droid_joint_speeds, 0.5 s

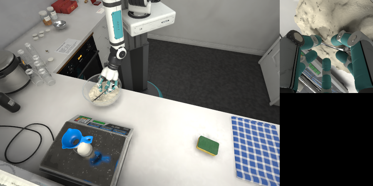R joints 48 41 135 -149 30 68, 313 -381 80, 14 -54 -83, 86 48 -17, 38, tips 0 -27 147, 26 -8 146, 15 22 146, -15 22 146, -25 -8 146. Torso joints 880. Camera 892 -435 767, -53 27 -81, 47 88 -2

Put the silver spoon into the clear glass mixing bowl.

[0.00, -0.19, 0.07, 0.12, -0.10, -0.13, 0.76, 0.000, 0.000, 0.000, 0.000, 0.000, 0.000, 0.000, 0.000, 0.000, 0.000, 0.000, 0.000, 0.000, 0.000, 0.000, 0.000]
